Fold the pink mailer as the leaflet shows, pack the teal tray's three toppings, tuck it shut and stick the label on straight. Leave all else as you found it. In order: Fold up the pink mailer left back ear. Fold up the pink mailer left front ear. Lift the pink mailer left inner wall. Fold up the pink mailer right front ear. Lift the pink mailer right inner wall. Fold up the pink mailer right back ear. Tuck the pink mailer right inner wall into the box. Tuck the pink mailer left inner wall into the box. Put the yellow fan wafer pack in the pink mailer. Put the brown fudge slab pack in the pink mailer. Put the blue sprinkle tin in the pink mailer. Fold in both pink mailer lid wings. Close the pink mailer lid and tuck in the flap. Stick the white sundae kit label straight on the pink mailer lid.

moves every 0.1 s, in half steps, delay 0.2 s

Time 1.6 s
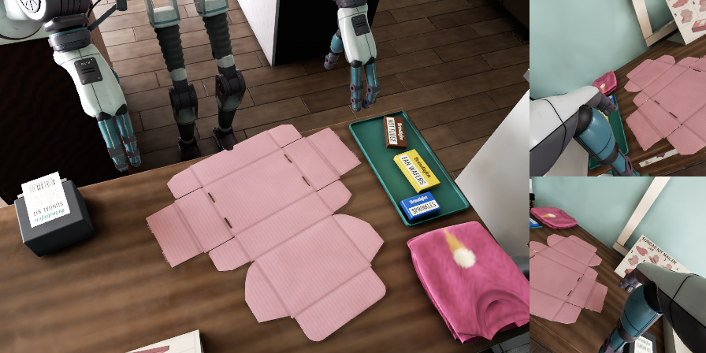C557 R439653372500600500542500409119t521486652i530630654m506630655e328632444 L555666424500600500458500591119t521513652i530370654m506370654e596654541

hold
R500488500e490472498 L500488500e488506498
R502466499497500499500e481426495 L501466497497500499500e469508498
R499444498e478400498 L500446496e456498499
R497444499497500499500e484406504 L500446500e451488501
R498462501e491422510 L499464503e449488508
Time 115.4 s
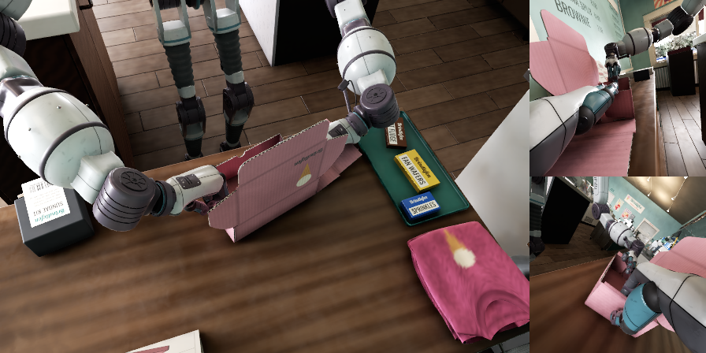C557 R482699358525597507579476557000t523544652i525570653m509557576e371631409 L529712397447584494556541572034t568370591i537323619m506310626e567675526

R497528499 L507528491501500493500m496501501
R497524499 L507526491501500493500t498501503m496501501
Lt498502504
Lt499502504
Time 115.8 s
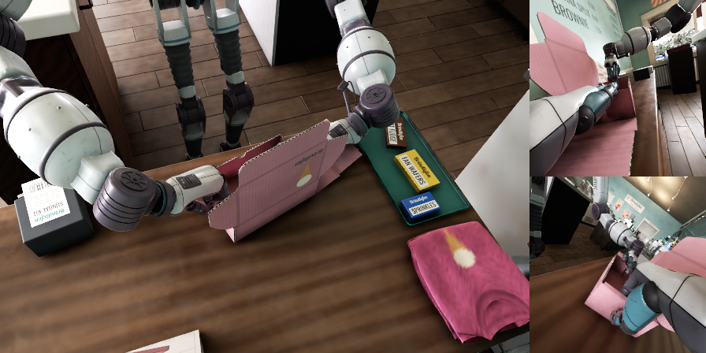C557 R482698358525597507579476557000t522544652i525571653m509557576e371631409 L530712395450586490558542570032t567369591i537323619m506310626e567676527

L502526499t502503504
Lt502503504
R497530499
R497536499
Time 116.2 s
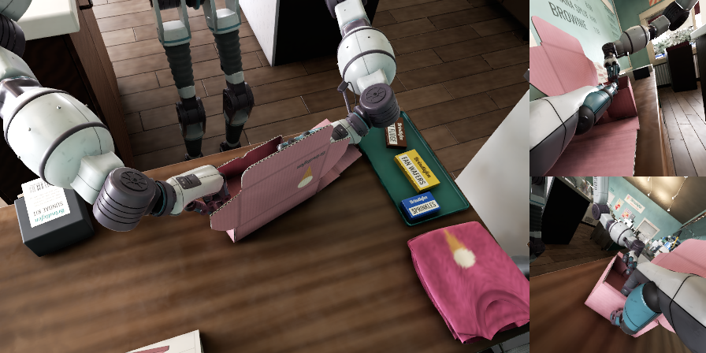C557 R482698358525597507579476557000t522544652i524571653m509556576e371631409 L530712395451586489558542569033t566370591i537323619m506310626e567675526

R497542499 Lm497502502
R497546499
R497548499
Lm498501501
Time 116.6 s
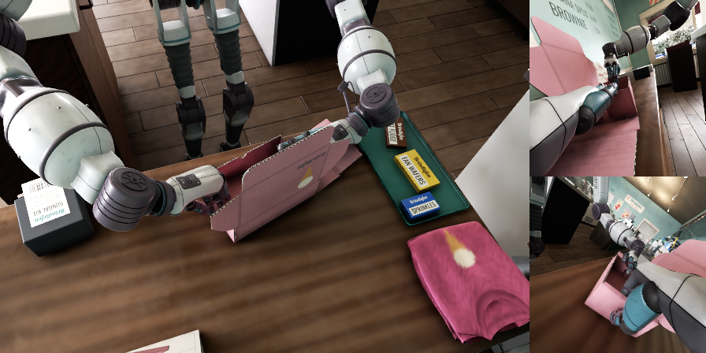C557 R482698358525597507579476557000t523544652i525571653m509557576e371631409 L530712395450586489558542570033t566370592i537323619m505311626e567675526

hold
hold
R497538499 L500522500509500501500
R497528499e501500497 L497518503512500504500
R497518499 L497516503515500505500
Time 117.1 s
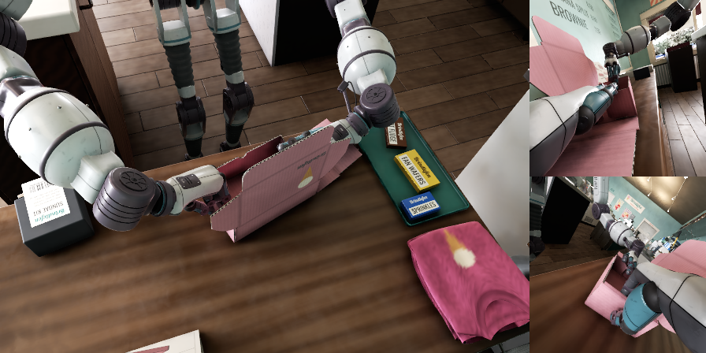C557 R482699359525597507579476557000t523544652i525570653m509557576e371632409 L530712395450586490558542570033t566370592i537323619m506310625e567675526

R497510499 L497512503515500505500
R497508499 L499514503512500504500
Rt500506499
Lt500501501m497502503
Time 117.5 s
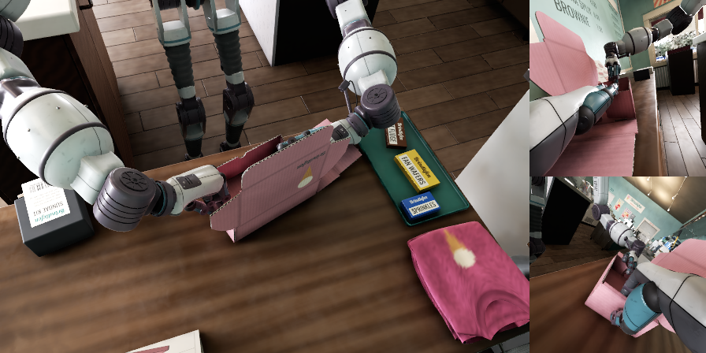C557 R482698359524597507579476557000t522544652i524571653m509556577e370631409 L529712396447585494557540572035t567372594i537323619m506310625e568675526

Lt499500500
R499514498 Lm497503503
R500518500i501492498
R500522500 Lt499499499
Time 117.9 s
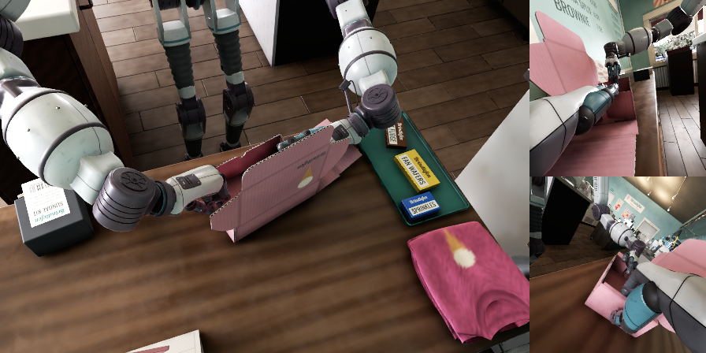C557 R482698358524597507579476557000t522544652i524571654m509556577e370630409 L530711396447585495557540572035t567372594i537323619m506311626e568675526

R500526500
R498532501t500506499 L501520502m498501502
R497536499 L500522500506498500500
R497542499 L501524497504498498500m499501502
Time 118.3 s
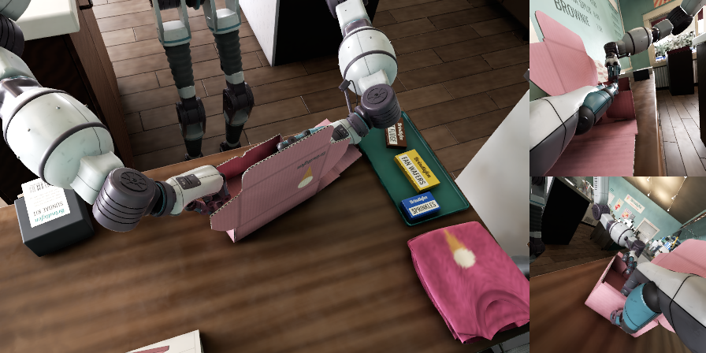C557 R482698358525597507579476557000t522544652i524571654m509556577e370631409 L530711396447585495557540572034t567371592i537323619m506311626e568675526

R500548500 L503524497t499500500
L503524497m499501501
Lm498500500
R497548499 Lm497501500
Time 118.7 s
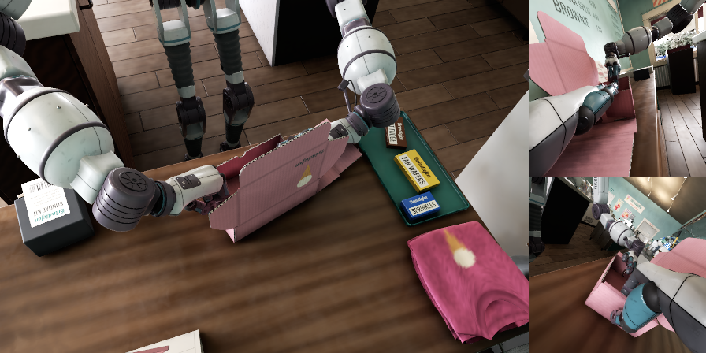C557 R482698358525597507579476557000t522544652i524571654m509557576e371631409 L530712396448585493557541572033t567370591i537323619m507310625e567675526

Lm497502502
R497546499t501510497i502490497m500499503 L502520495506500500500m497504504
R497538497t501518493i503481493m500499504 L502518495506500498500t500501503
R495530498503502503500t502523491i504476490 L502518495503500497500
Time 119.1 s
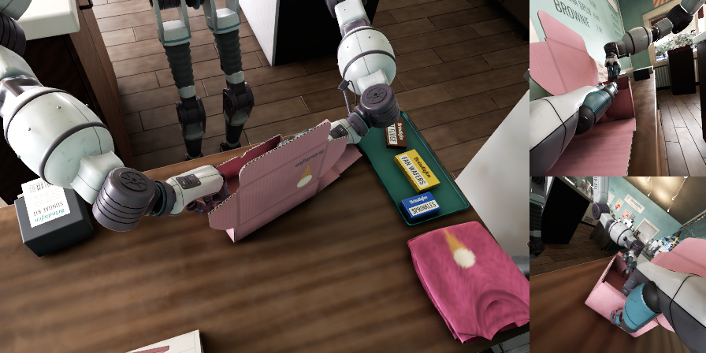C557 R482699358525597507579476557000t522544652i525571654m509557576e371631409 L530712396448585493557541572033t566370590i537323619m507310624e567675526

R494522496t502523491m500499503 L503516492t500502504m497503503
R496514495502502504500t502523491i504475489 L504516494503500497500m498503503
R498512496496502512500 L502516495503500497500m498503503
R500510500491500521500i500475489m500499501 L503514497503498497500t499502504m498503503
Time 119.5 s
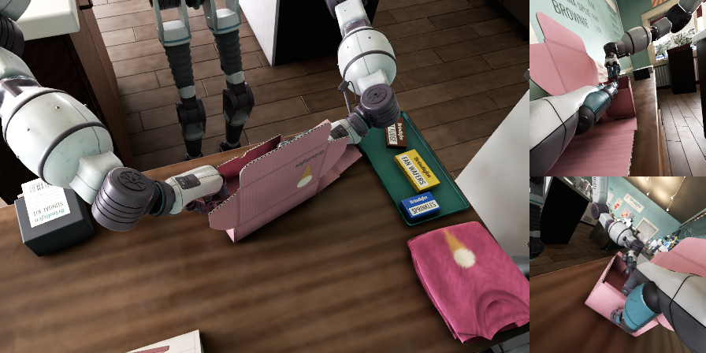C557 R482698358525597506580476556000t522546652i529571654m509557577e370631409 L530712396449586491557541571032t568370590i537323619m506312627e568676527

R501510502487500525500
R500508504485498526500t502523491i492475488e504470483 L501516502504500498500
R503508501485498526500 Lm498501502
R504506498487498521500t507523491i499475489 L500518500m498500501
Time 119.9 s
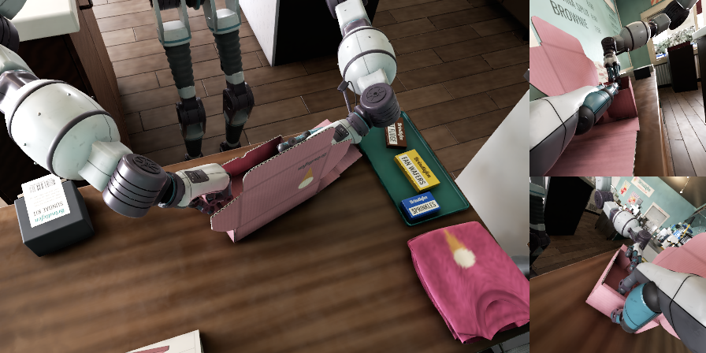C557 R482699359509600497583494556000t520546652i530570654m509556578e370626407 L530712395450586490558542570032t567371592i537323619m506314629e568676527

R501504497498500505500t511524491i503477490 Lm498499500
R497502497508500488500 Lm498498498
R494502496513500479500 Lm498498498
R494504496516500476500
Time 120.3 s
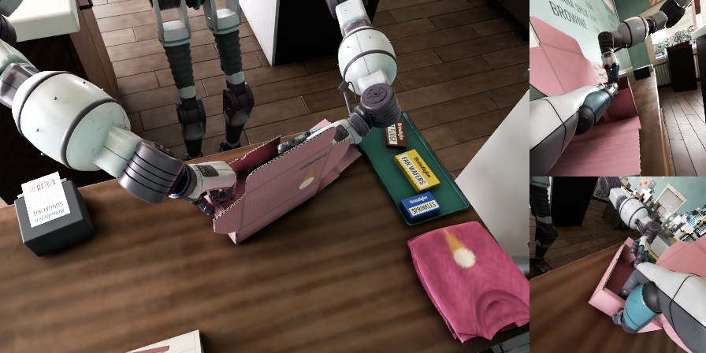C557 R482698358505600494583499556000t517545652i525569654m509556578e370625405 L531712395451586489558542570033t567371592i537323619m506311627e568675527

R493502494516500476500t512525490i503479491 Lt500501501
R494502496517498478500
R494500496517498478500
R494502496516500476500
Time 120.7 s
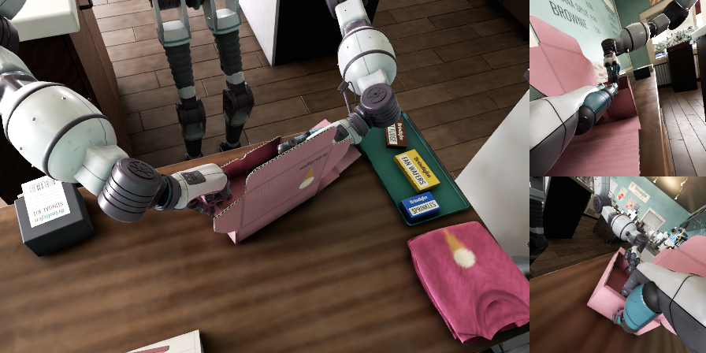C557 R482698358521598505580480556000t518546652i525569654m509557578e369629408 L531712395451586490558542570034t566371592i537323619m506309625e568675527

R494504496518500475500e505520511 Lm499501501
R496504495517500478500
R498502496512500486500t512524491i504477490 Lt500501501
Lm498501502
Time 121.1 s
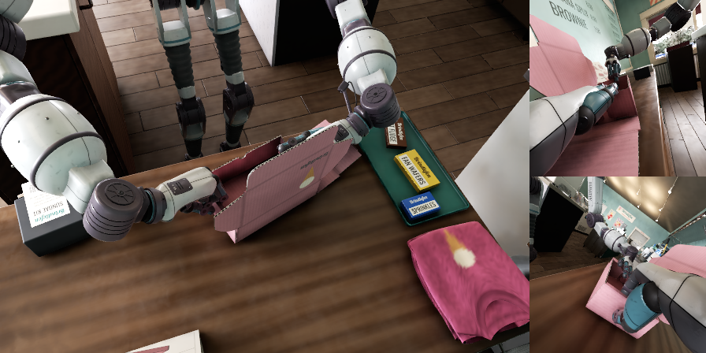C557 R481697358537592516575461553000t518546652i524570654m509557579e370633410 L531712395450586490558542570034t566371592i537323619m506309625e568675527

Lm498502502
Lt501501502m498501502
Lt502501502m498501501
Lt501501502m498502502
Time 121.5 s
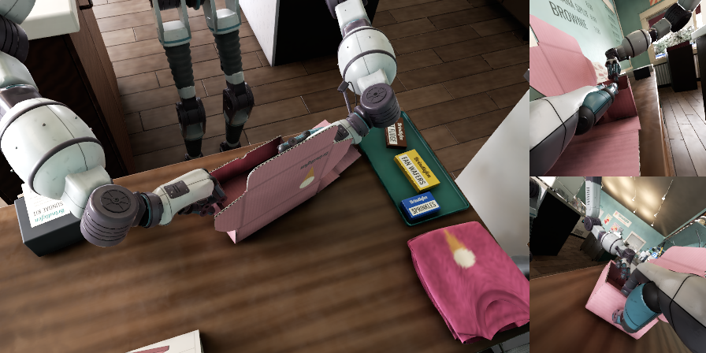C557 R481697358537591516575460552000t519546652i524570654m509556578e370634411 L531712395451586489558542570034t566370591i537323619m507309625e568675527

R500504500502500499500t513520492i504481492 Lt500501502m498503504
R504508498497498508500t513516494i503484494
R506510498494496516500t511513496i501487495 Lm497502502
R507514497491496519500t509511497i500488496 Lm497505505
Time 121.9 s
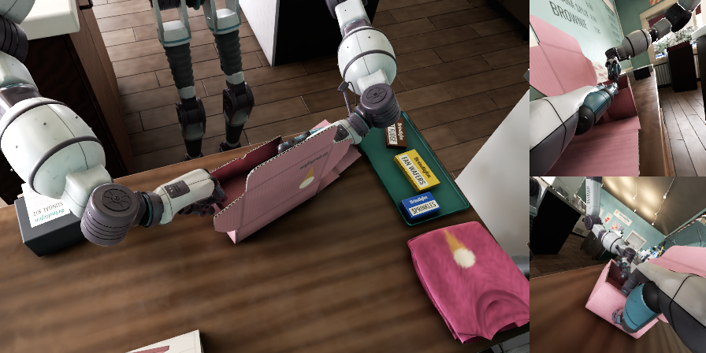C557 R481698357535593514576463553000t521546652i526571655m509556578e371633410 L530712395451586489558542570034t567370592i537323619m507309625e567675527

R509514496490498517500t508510497i501489496 Lm497507507
R505516496t505509497i501491497 Lt501501501m497500499
R501518497 Lm497497495
R501522497501500502500t503508498i501492497 Lm497496493
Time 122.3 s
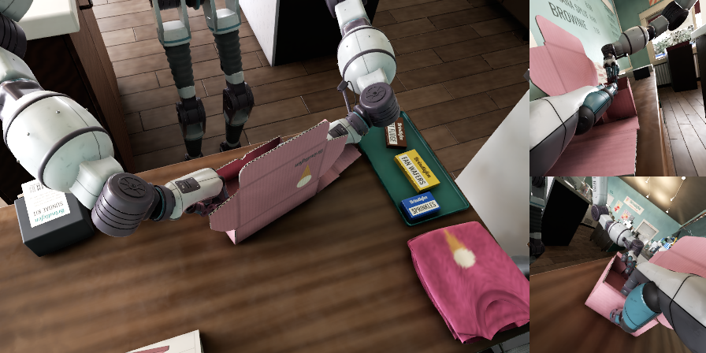C557 R482698357524597508579476557000t524546652i524570654m509556577e372630408 L530712395451586489558542569030t565370592i537323619m507316633e567675527

R501524497 Lm497497493
R501528497t498507498i501491497 Lm497499495
R501532497 Lm499501498
R501536497 Lt501502503m499499498
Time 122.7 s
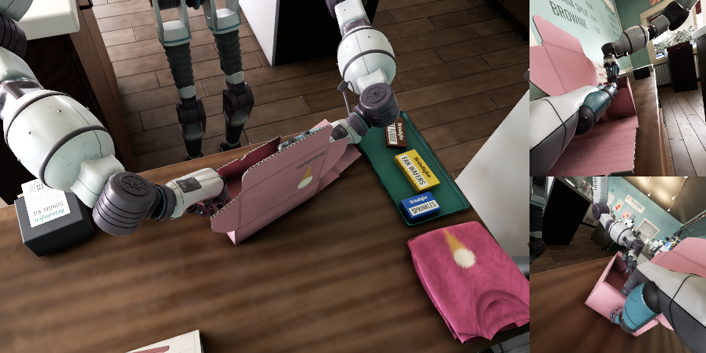C557 R482699357524597508579476557000t524546652i524571654m509557577e372631408 L530712395450586490558542570032t565369590i537323619m505312625e567675527

R501536497t499506498 Lm500498498
R501536497 Lm500499500
Ri501492497 Lt501502504
hold
Lt501503504m500501502
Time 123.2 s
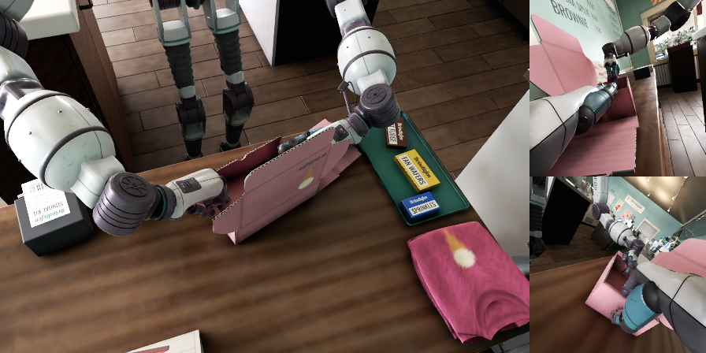C557 R482699357525597508579476557000t523545652i524570654m509557576e372631408 L530713395450586491557541571032t565369590i537323619m506310623e567675526

Lt500502504m500501502
R501534497t500512497i502487496m500499503 L502500499t499502504m500501503
R501532497t501520493i504478492 L503470503503498497500
R501530497t501523492i504476490 L510438509500494496500t502503502m500501503
